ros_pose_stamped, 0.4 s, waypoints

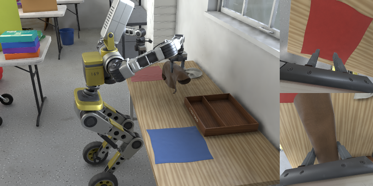R 471 -72 152, 0 0 -100, 100 0 0, 63. L 327 283 111, 0 0 -100, 0 -100 0, 44. Base. Camera -239 -1615 866, 25 85 -47, 96 -28 0
right_pose: {position: {x: 0.4706, y: -0.0718, z: 0.1517}, orientation: {x: -0.707, y: -0.707, z: 0.000, w: 0.000}}
right_gripper: {position: 0.0627}
left_pose: {position: {x: 0.3273, y: 0.2834, z: 0.1115}, orientation: {x: -1.000, y: 0.000, z: 0.001, w: 0.002}}
left_gripper: {position: 0.0442}
base: {forward: 0.0000, left: 0.0000, turn_left: 0.000}

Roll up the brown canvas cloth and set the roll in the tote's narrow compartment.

right_pose: {position: {x: 0.4701, y: -0.0714, z: 0.1537}, orientation: {x: -0.707, y: -0.707, z: 0.000, w: 0.000}}
right_gripper: {position: 0.0530}
left_pose: {position: {x: 0.3269, y: 0.2838, z: 0.1115}, orientation: {x: -1.000, y: 0.000, z: 0.001, w: 0.002}}
base: {forward: 0.0092, left: 0.0001, turn_left: 0.013}
